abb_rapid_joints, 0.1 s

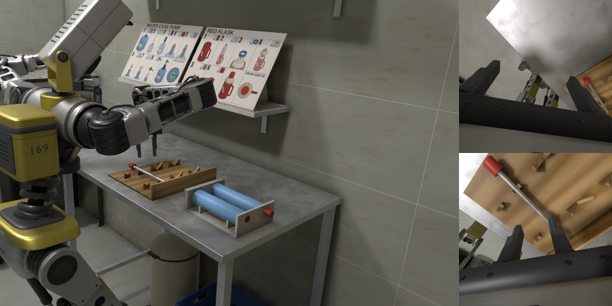R joints 105 8 -100 101 -79 82 36, 361 33 110, 4 -4 -100, 82 -56 6, 42. L joints -10 101 31 119 -71 102 -112, 320 370 214, 0 0 -100, 55 -84 0, 110. Torso joints 380. Base. Camera -499 -1061 573, 73 61 -31, 65 -76 6
T_ROB_R: MoveAbsJ [105.1,7.8,-100.3,101.4,-79.0,81.6,35.9], vmax, fine, tool0;
T_ROB_R: g_MoveTo 41.6;
T_ROB_L: MoveAbsJ [-10.2,100.6,30.9,118.7,-70.7,102.3,-112.1], vmax, fine, tool0;
T_ROB_L: g_MoveTo 110.0;
Set_torso [380.2];
Set_base [0.0,0.0,0.0];

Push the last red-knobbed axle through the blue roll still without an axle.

T_ROB_R: MoveAbsJ [105.2,-3.7,-99.8,92.2,-81.4,81.2,21.7], vmax, fine, tool0;
T_ROB_L: MoveAbsJ [-10.1,100.7,31.0,118.6,-70.5,102.4,-112.1], vmax, fine, tool0;
Set_torso [378.8];
